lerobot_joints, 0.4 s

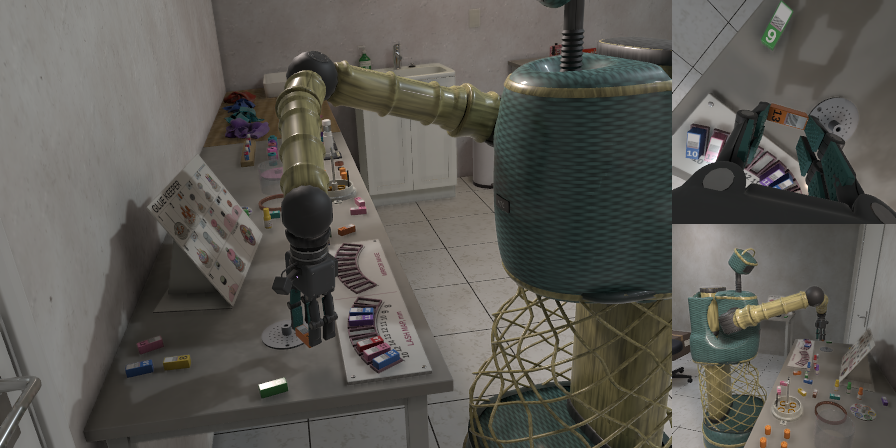R joints 111 2 69 91 108 77 60, 678 211 869, 5 -12 -99, 38 -92 13, 47. Torso joints 518. Base. Camera 790 1151 1449, -17 -91 -38, -97 22 -9
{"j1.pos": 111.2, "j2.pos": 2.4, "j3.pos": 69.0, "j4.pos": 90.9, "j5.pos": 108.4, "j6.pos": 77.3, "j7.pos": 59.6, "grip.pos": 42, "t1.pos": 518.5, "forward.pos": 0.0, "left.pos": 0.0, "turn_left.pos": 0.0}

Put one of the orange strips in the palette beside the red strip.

{"j1.pos": 110.9, "j2.pos": 3.3, "j3.pos": 71.7, "j4.pos": 98.7, "j5.pos": 105.5, "j6.pos": 80.7, "j7.pos": 26.7, "grip.pos": 38, "t1.pos": 518.5, "forward.pos": 0.0, "left.pos": 0.0, "turn_left.pos": 0.0}
